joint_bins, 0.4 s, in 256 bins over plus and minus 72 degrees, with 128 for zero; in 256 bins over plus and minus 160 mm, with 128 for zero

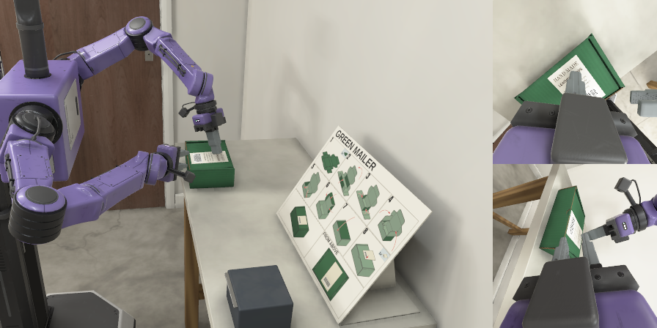R joints 62 79 101 138 -94 -12 -95, 436 -83 982, 46 83 -31, 15 27 95, 28. L joints 120 20 61 93 -51 -62 34, 545 -6 972, 23 -25 -94, -73 -68 0, 0. Torso joints 714. Base. Camera 383 -1321 1606, 17 87 -46, 98 -17 6

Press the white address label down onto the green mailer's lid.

129 128 128 128 128 128 128 77 128 128 126 132 124 133 131 9 128 128 128 128
